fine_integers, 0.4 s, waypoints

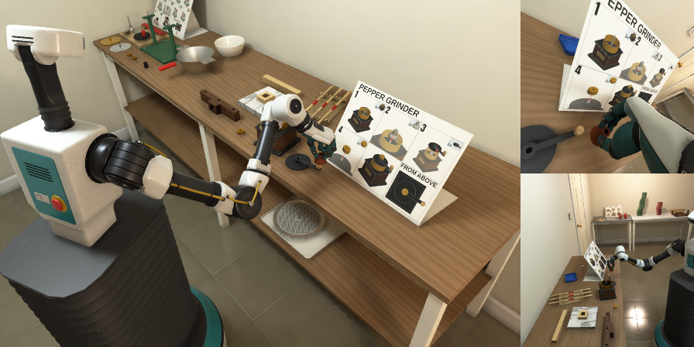R 519 -517 107, 0 0 -100, 43 -90 0, 10, tips 15 33 124, 24 57 126, 6 58 125, -10 42 56, -22 42 51. Base. Camera -468 -807 909, 67 36 -65, 41 -91 -7
51899,-51699,10744,30619,6971,-31,982,1512,3251,12396,2447,5676,12592,626,5791,12500,-1040,4209,5613,-2191,4153,5106,0,0,0

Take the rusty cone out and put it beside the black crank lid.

49125,-55863,5501,30559,7270,-13,0,1623,4321,12096,2286,5026,12377,605,5334,12312,-1063,4239,5604,-2134,4099,5180,9,-9,4
